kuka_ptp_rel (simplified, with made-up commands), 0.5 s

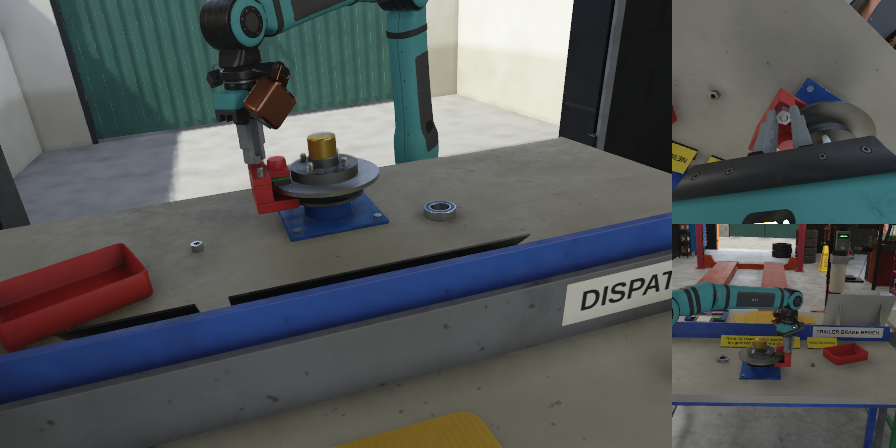R joints 64 1 98 0 81 -97, 325 -547 125, 0 0 -100, -54 84 0, 18. Camera 1168 -785 371, -82 38 -42, 45 89 -8

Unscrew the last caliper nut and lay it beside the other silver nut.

PTP_REL {A1 0.03, A2 0.05, A3 -0.07, A4 -0.03, A5 0.03, A6 -13.04}
GRIP(29.0)
